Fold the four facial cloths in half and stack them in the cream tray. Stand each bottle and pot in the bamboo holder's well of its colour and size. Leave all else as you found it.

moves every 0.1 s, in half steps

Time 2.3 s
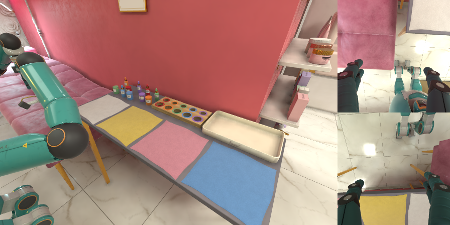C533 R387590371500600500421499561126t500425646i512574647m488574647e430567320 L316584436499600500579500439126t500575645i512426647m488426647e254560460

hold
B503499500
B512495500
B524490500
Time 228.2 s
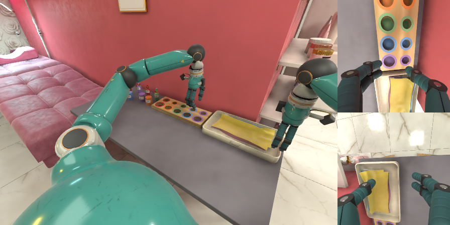C533 R590590346511598514440518422079t500451646i512547646m488547647e601557269 L527594413509599511566486574050t500534646i512467647m488467647e449557401

R483494449497500503500 L444498528496504505500
R483496449497500503500 L446500529496504505500
R483496449495500502500 L446500529496504505500
R483498449495500502500 L443502530496504505500
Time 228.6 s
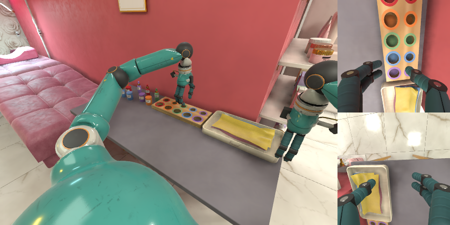C533 R586589334509599512439515422079t500451646i512547646m488547647e602557260 L513593420506600507569491572050t500534646i512467647m488467647e439557403

R485498450497500503500 L443502530496504505500
R485498450497500503500 L443502530495504507500e463494499
R483498449497500503500 L446502529495504507500e466494498
R483498453497500503500 L448502527496504505500e471500500
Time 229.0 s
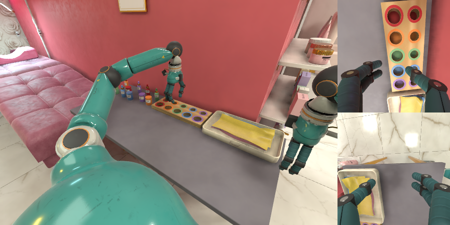C533 R582588323508599510439512422079t500451646i512547646m488547647e602556252 L501594426503600503572496570050t500534646i512467647m488467647e431557403

R487498459497500503500 L455504524497504503500
R489500465497500503500 L462504521497504503500
R491500470 L469504517497502503500
R494500478 L476502514
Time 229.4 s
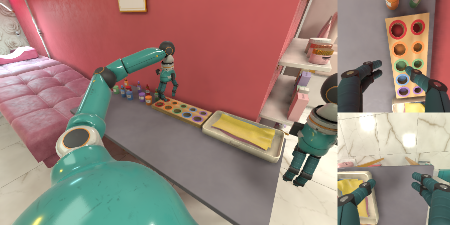C533 R580588316506599508439510421079t500451646i512547646m488547647e602556245 L493594430501600500574499568050t500534646i512467647m488467647e426558403

R496500485497500501500 L483502510499502502500
R497500492 L491500505
hold
hold
hold
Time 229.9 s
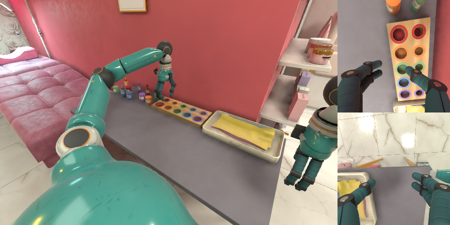C533 R579588313506600507439509421079t500451646i512547646m488547647e602556244 L490595432500600500574500567050t500534646i512467647m488467647e425558403

B500503500
B501508500
B502513500
B502517500
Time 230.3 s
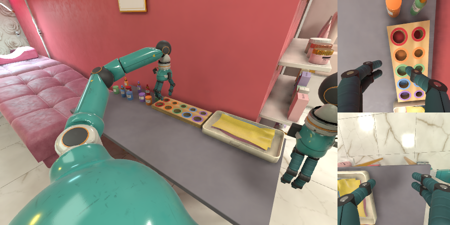C533 R577588314506600507439509421079t500451646i512547646m488547647e600556246 L489595433500600500574500567050t500534646i512467647m488467647e423558405

B503522499
B503526499
B504530499
B504533500
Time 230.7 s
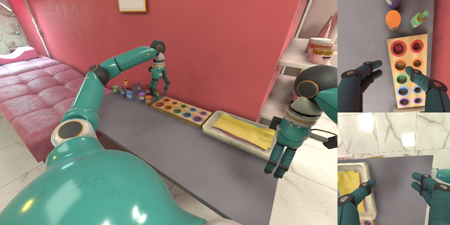C533 R570588321506600507439509421079t500451646i512547646m488547647e592556253 L482595440500600500574500567050t500534646i512467647m488467647e416558413

B504535500
B504536499
B505537499
B505537499
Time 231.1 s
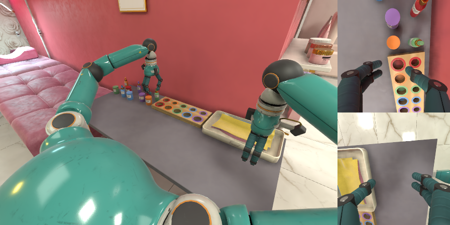C533 R559588332506600507439509422079t500451646i512547646m488547647e580556264 L471595451500600500574500567050t500534646i512467647m488467647e405558424

B505536500
B504534500
B504531499
B504529499
